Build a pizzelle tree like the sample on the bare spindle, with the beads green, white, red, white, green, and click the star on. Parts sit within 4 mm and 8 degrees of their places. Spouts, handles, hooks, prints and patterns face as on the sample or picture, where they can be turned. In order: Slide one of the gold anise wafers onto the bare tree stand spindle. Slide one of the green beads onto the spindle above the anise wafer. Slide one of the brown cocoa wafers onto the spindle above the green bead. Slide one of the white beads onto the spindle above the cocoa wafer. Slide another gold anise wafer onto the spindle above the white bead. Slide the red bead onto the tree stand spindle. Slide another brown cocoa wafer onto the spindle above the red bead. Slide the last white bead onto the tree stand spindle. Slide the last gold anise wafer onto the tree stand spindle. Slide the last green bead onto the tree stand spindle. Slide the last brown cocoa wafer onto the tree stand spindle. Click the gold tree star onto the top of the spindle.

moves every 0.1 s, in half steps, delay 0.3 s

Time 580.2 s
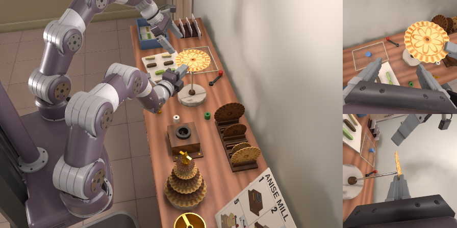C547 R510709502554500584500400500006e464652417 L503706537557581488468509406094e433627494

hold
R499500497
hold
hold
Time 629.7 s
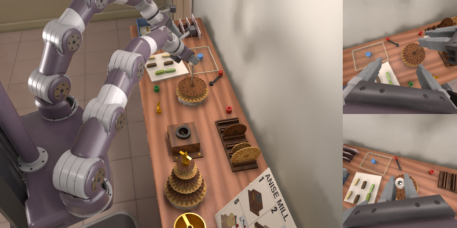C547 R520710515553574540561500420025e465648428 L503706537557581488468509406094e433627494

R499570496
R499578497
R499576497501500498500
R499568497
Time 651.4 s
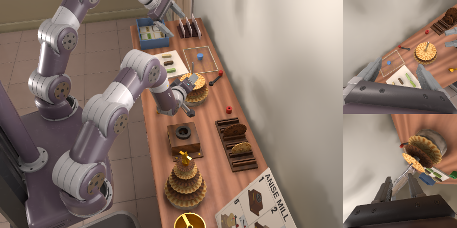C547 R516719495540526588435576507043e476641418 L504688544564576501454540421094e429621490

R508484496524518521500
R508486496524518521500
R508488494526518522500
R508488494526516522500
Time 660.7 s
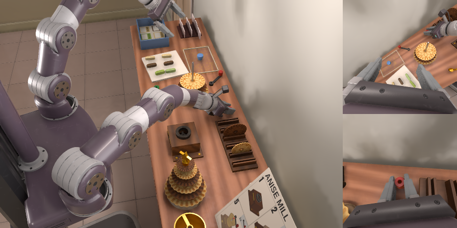C547 R559758489569563536546500411025e485680423 L504687544564576501454540421094e429621489

R499458496
R497432497500498500500
R492412497500496500500
R486400504500494500500
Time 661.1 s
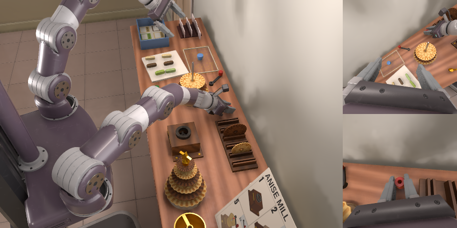C547 R559755489569563536546500411025e485679423 L504687544564576501454540421094e429621489

R474404512500492500500
R461412526500492500500
R448422539499492502500
R436432547499492502500
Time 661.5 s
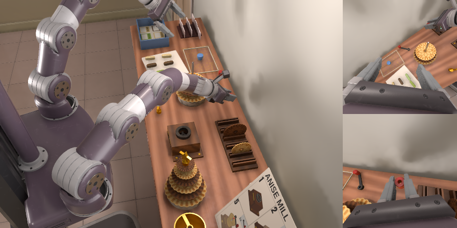C547 R557737491568563538549500413025e485662422 L504687544564576501454540421094e429621489

R433440551500492500500
R433444551500494500500
R434448549500494500500
R436446549500492500500
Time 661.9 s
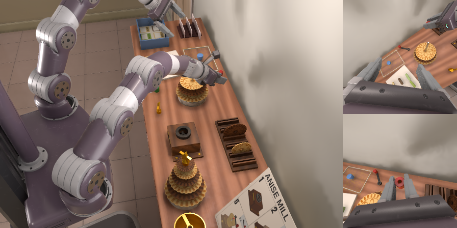C547 R546721500565563542554500416025e478650423 L504688544564576501454540421094e429621489

R438448548500492500500
R451460536500494500500
R467472522
R484486509502498501500
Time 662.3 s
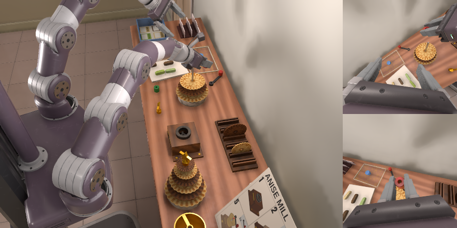C547 R532709512563563545558500419025e470646426 L504687544564576501454540421094e429621489

R496494501
hold
hold
R477506488500500500507
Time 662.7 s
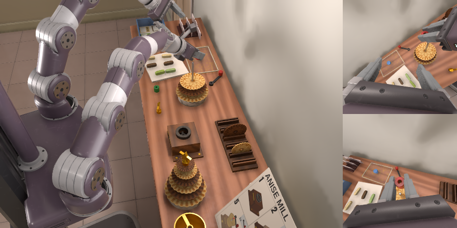C547 R526705517562563547560500420025e466646428 L504687544564576501454540421094e429621489

R461516480
R468520482
R486520491
R499514496
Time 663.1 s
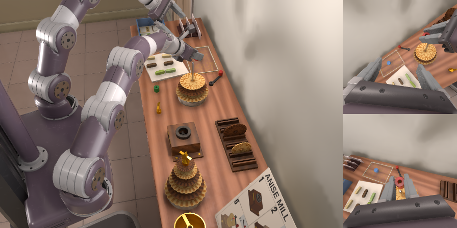C547 R523706516562563547560500420025e465645428 L504688544564577501454540421094e429621489

hold
R499498496
hold
R498500495501500498504
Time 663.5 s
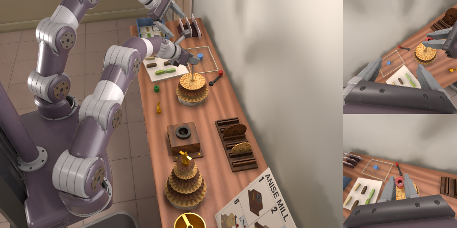C547 R521710515562563547561500420025e463644428 L504688544564576501454540421094e429621489

R499518496
R499538497
R499560497
R499574497
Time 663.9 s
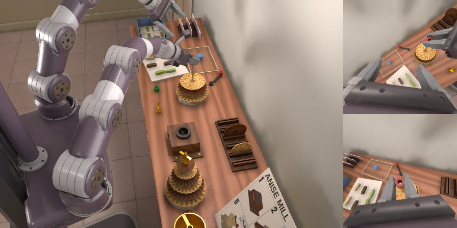C547 R521710515562563547561500420025e463644428 L504687544564576501454540421094e429621489

R499572497
R499562497
R499540496
R499520496500500500511
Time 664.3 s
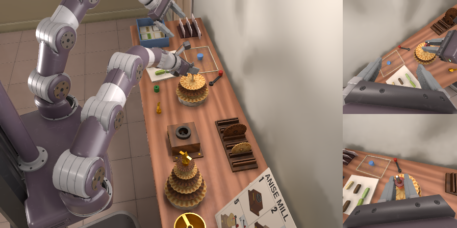C547 R521724515562563547560500420025e464651430 L504687544564576501454540421094e429621489

hold
hold
hold
hold
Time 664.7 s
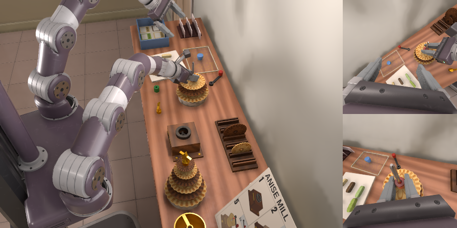C547 R521732515562563547560500420036e465658432 L504687544564576501454540421094e429621489

hold
R483492483
R467484467
R465478443500504500500
R475480421499510502500
R504490404499516504500
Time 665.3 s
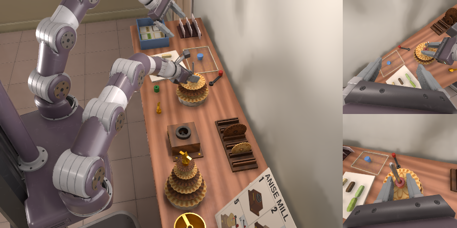C547 R520732514562563547560500420036e464657431 L504688544564577501454540421094e429621489

R533500395498522506473
R547506391498524506500
R550506390496524505500e528468474 Le501504503
R548504390496524505500e531472473
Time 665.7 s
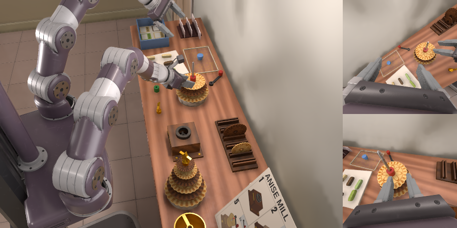C547 R515728499564564543555501417036e462643426 L504687544564576501454540421094e429621489

R547504391499526504500e530478470
R548504390497526503500e533484467
R550506390496524505514e532484469
R551512397498522506500e536492470
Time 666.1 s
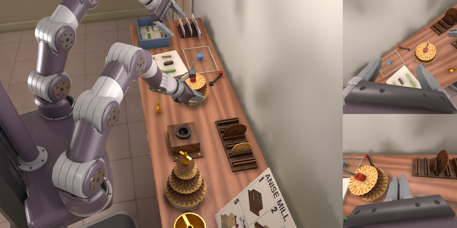C547 R526730477567567531540501409007e467636419 L504687544564576501454540421094e429621489

R553518411499520504500e541504474
R544522441497514501500e532514488
R530520475497508501500
R515510493
